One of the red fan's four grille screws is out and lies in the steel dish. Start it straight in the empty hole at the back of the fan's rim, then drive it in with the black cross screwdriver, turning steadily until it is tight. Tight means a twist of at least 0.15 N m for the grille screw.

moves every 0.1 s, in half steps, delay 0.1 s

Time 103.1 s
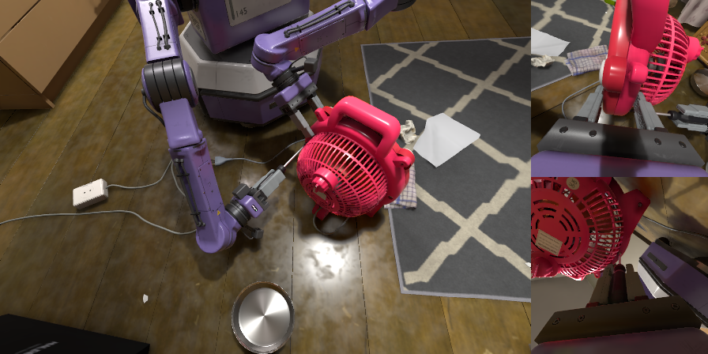C559 R495644336569500572444563554024e446581351 L523631360552566447429499429054e571578418

R504500511604498608500e493494497
R504500511604498608500e493494497
R504498511604498608500e496490499
R504498511604500608500
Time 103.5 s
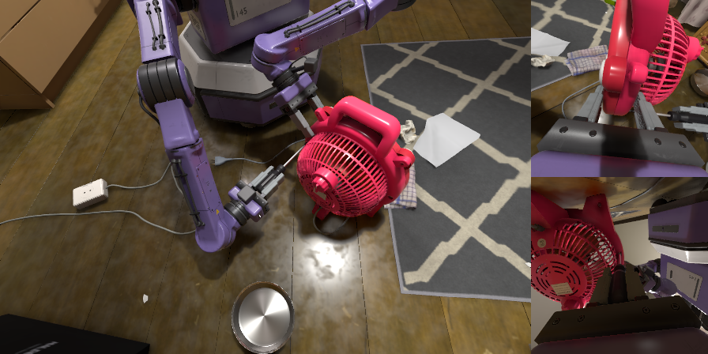C559 R495644336569501572428491569024e445580350 L523631360552566447429499429054e571578418

R504496511605500610500
R506496511605500610500
R506496511607500610500e496488499
R508496509606500608500e498492500
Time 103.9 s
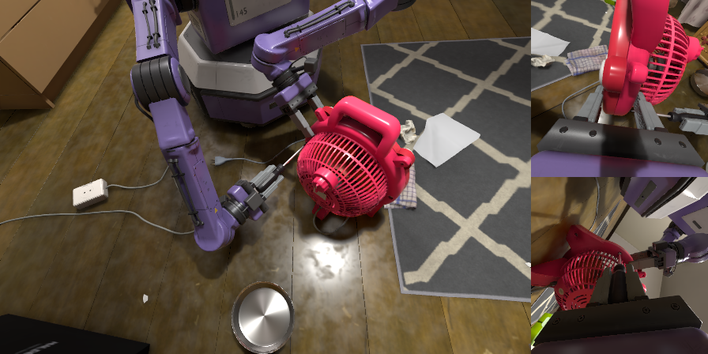C559 R494643337569501572453424546024e443579350 L523631360552566447429499429054e571578418

R508494509606500608500
R510494508604498608500
R509494506605498610500
R511494506605498610500e496496499
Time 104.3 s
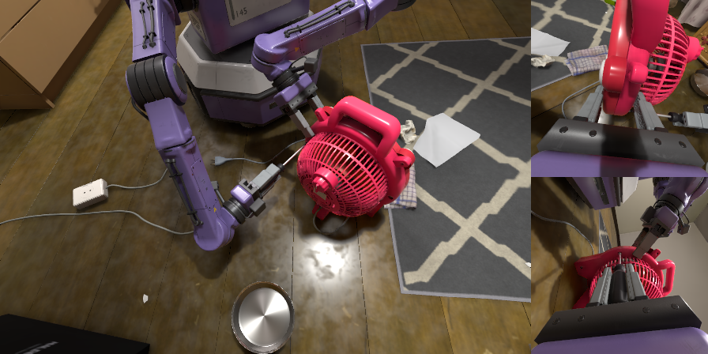C559 R494642337569501573505400496024e441578349 L523631360552566447429499429054e571578418

R511496506604500608500e500498498
R511496506604500608500e502496500
R511498506604500608500e504500499
R513498504605498610500
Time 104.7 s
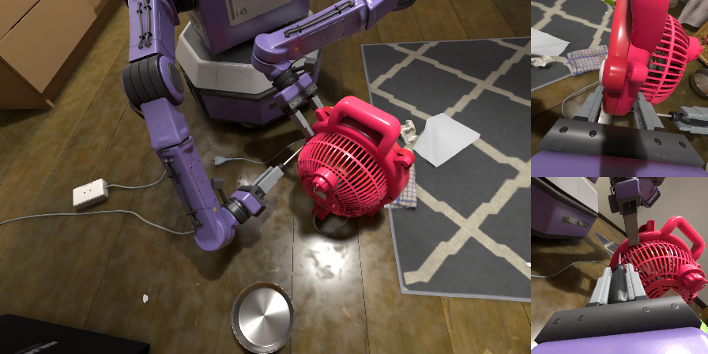C559 R494642337569500573554433449024e440578349 L523631360552566447429499429054e571578418

R513500504605498610500
R513500504605498610500
R511502506605500610500e502506498
R511504506604500608500e502504502
